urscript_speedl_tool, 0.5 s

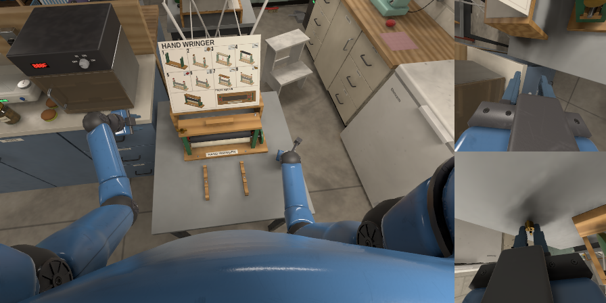R 288 907 460, 19 84 51, -93 -1 36, 17. L -390 726 532, 18 79 59, 15 57 -81, 39. Base. Head -7 62. Camera 930, 0 88 47, 100 0 0

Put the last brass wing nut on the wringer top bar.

speedl(in_tool([-0.029, 0.021, -0.067, 0.01, 0.01, 0.06]), a=5) # right
rq_move(225) # right
speedl(in_tool([0.000, 0.000, 0.000, 0.00, 0.00, 0.00]), a=5) # left
rq_move(148) # left
set_base([0.000, 0.000, 0.000])
set_head([0.00, 0.00])
